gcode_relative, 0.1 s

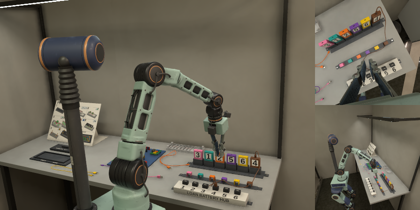R 554 -75 1032, 22 2 -97, 2 -100 -1, 14. Base. Camera -668 -750 1644, 74 63 -26, 64 -77 -6

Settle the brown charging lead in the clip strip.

G91 G1 X-5.5 Y12.6 Z-13.1 A0.1 B3.3 C-1.8 S13.2
